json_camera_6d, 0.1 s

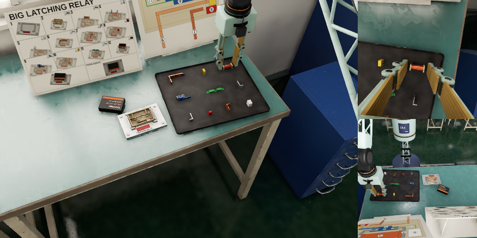R 193 -229 1333, -2 59 81, 95 -24 20, 54. Camera 975, 2 -59 -81
{"arm": {"position": [0.193, -0.229, 1.333], "rotation": [-0.315, -0.768, 0.558, 0.949, -0.243, 0.201], "gripper": 0.054}}

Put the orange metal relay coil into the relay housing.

{"arm": {"position": [0.193, -0.229, 1.333], "rotation": [-0.315, -0.768, 0.557, 0.949, -0.244, 0.200], "gripper": 0.035}}
